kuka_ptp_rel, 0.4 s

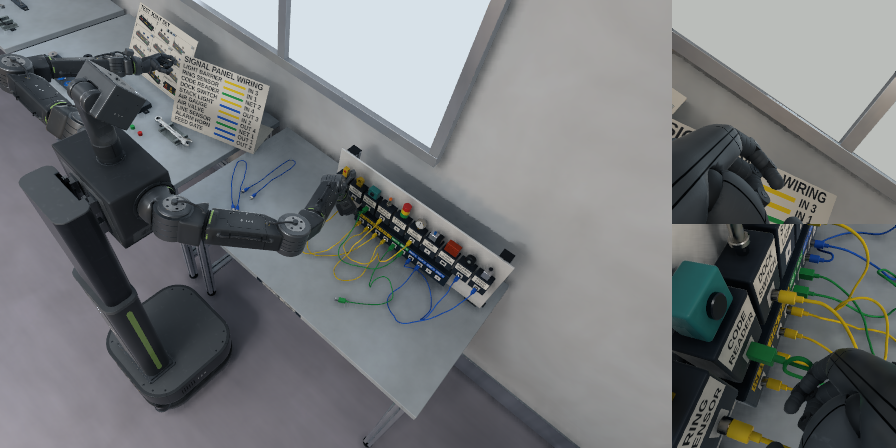R joints 75 50 -88 71 64 -59 141, 664 -351 168, 55 44 -71, -3 -84 -55, 15, tips 14 20 90, 14 58 91, 5 37 62, -8 34 55, -18 33 50. L joints 54 103 -67 113 22 6 150, 506 403 389, 55 -79 -26, -82 -57 0, 15, tips 14 -21 90, 14 -59 92, 5 -37 62, -9 -34 55, -18 -33 50. Torso joints 801. Base. Camera -231 -891 1390, 51 33 -79, 67 -74 13

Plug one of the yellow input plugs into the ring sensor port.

R: PTP_REL {A1 -1.82, A2 -5.37, A3 0.72, A4 -8.17, A5 -0.08, A6 3.41, A7 -2.30}
R: GRIP(14.8)
L: PTP_REL {A1 -0.12, A2 -0.03, A3 0.16, A4 0.07, A5 -0.05, A6 -0.12, A7 0.05}
L: GRIP(14.3)
